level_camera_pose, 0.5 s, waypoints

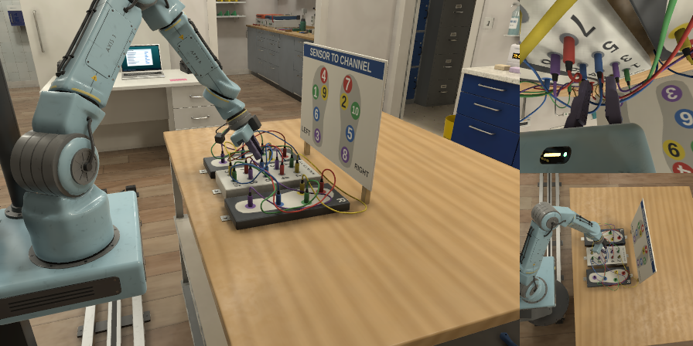R -3 390 1017, 52 85 -11, 21 0 98, 23. Base. Camera 480, 0 41 91, 100 0 0
R499597504552585489521500598023 B500500500

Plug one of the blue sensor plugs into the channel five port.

R499571504552585489521500598023
